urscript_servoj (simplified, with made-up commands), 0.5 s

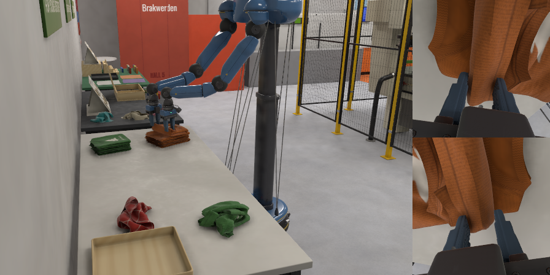R joints -10 35 45 -1 -82 -104, 610 -120 113, -3 -2 -100, 91 42 -4, 36. L joints -22 27 59 2 -87 -44, 545 18 110, -4 -2 -100, -91 -41 4, 36. Torso joints 839. Base. Camera 1005 2264 800, -28 -91 -31, -95 30 0
right: servoj([-0.1829, 0.6152, 0.7833, -0.0103, -1.4344, -1.8146])
right: rq_move(157)
left: servoj([-0.3893, 0.4686, 1.0218, 0.0277, -1.5173, -0.7626])
left: rq_move(157)
set_torso([0.839])
set_base([0.000, 0.000, 0.0000])

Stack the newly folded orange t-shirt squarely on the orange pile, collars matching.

right: servoj([-0.1710, 0.5045, 1.0981, 0.0033, -1.5970, -1.8283])
right: rq_move(174)
left: servoj([-0.4202, 0.4082, 1.2432, -0.0043, -1.6489, -0.7221])
left: rq_move(173)
set_base([0.000, 0.000, -0.0001])
